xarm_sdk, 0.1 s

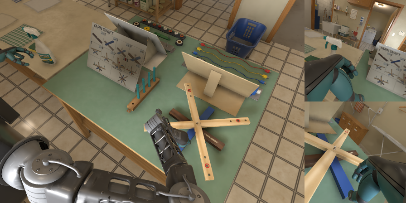R 439 -439 890, 5 3 -100, 37 -93 -1, 31, tips 16 27 123, 23 73 125, 6 72 124, -10 41 65. L 416 461 1032, 38 -67 -64, -87 -49 0, 50, tips 15 -14 124, 24 -80 126, 7 -80 125, -10 -40 66. Base. Camera 60 -511 1751, 50 28 -82, 48 -87 0
right.set_servo_cartesian([438.9, -439.3, 889.9, -179.6, -3.2, 22.0])
right.set_gripper_position(270)
right.move_thumb(15.9, 26.9, 123.1)
right.move_index(23.0, 72.8, 124.6)
right.move_middle(6.2, 72.1, 124.1)
right.move_ring(-9.9, 40.5, 64.9)
left.set_servo_cartesian([416.4, 461.5, 1032.2, -179.7, -50.5, -60.7])
left.set_gripper_position(445)
left.move_thumb(14.9, -14.4, 124.3)
left.move_index(23.6, -79.6, 125.5)
left.move_middle(6.7, -79.6, 125.3)
left.move_ring(-9.9, -40.5, 65.8)
base.move(0.0, 0.0, 0.0)

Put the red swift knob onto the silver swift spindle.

right.set_servo_cartesian([396.6, -413.2, 880.5, -179.4, -1.2, 17.5])
right.set_gripper_position(369)
right.move_thumb(14.8, 18.3, 124.4)
right.move_index(23.5, 74.8, 125.6)
right.move_middle(6.2, 75.5, 125.2)
right.move_ring(-9.9, 40.0, 66.3)
left.set_servo_cartesian([416.5, 461.4, 1032.2, -179.7, -50.5, -60.7])
left.move_thumb(15.0, -14.4, 124.3)
left.move_index(23.7, -79.9, 125.5)
left.move_middle(6.7, -79.5, 125.3)
left.move_ring(-9.9, -40.5, 65.9)
